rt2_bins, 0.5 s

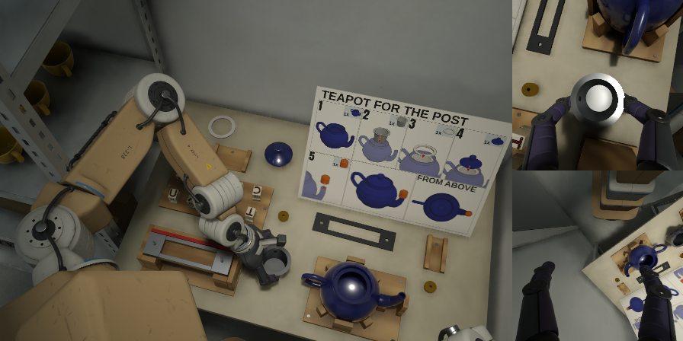R 369 -179 1126, 0 0 -100, 0 100 0, 126, tips 0 -74 146, 0 74 147. L 354 188 843, 34 -24 -91, -58 -81 0, 53, tips 0 36 146, 0 -34 147. Base. Camera 146 -128 1954, 24 42 -87, 83 -56 -4

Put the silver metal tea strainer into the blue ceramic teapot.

0 128 128 128 128 128 128 0 128 128 128 128 128 128 142 122 193 128 128 126 179 128 128 128 128 128 128 128 128 128
